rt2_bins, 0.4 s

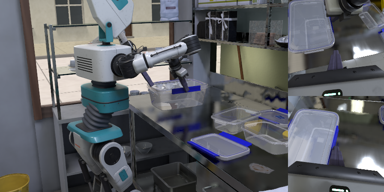R 541 -128 133, 52 4 -85, -17 -98 -15, 0. L 337 -41 184, 43 -29 -85, -33 -93 15, 0. Camera -808 -1502 592, 58 78 -25, 80 -60 -3

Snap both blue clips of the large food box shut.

0 140 173 127 128 128 128 255 128 128 128 128 128 128 255
